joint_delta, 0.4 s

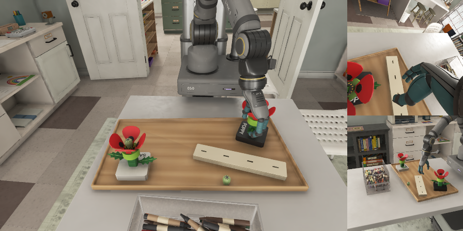R joints -6 23 13 104 -6 37 -2, 470 141 141, -32 -15 -94, 86 37 -35, 42, tips 12 12 104, 17 66 105, 4 67 105. Torso joints 500. Base. Camera 951 7 518, -80 -13 -59, -13 99 -5

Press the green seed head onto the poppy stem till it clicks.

R697605649440582469057499t500500500i500500500m500500500 B500500500
